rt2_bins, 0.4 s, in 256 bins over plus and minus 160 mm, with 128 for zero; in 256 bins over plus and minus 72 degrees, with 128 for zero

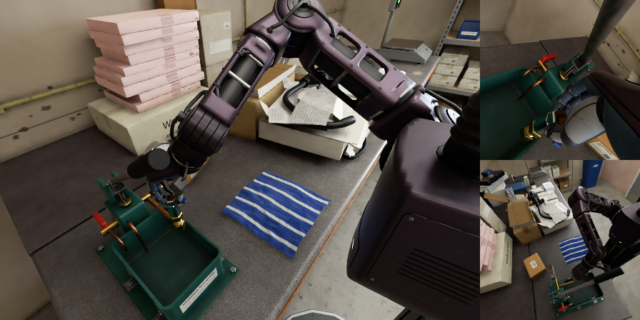R 463 104 211, 0 0 -100, 97 22 0, 18, tips 13 24 104, 18 54 105, 3 55 105, -10 50 102, -23 52 92. Camera 149 293 571, 45 -65 -62, -84 -54 -4

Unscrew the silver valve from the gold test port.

0 128 127 128 128 128 197 246 128 131 127 128 127 128 128 127 128 128 128 128 128 128 128
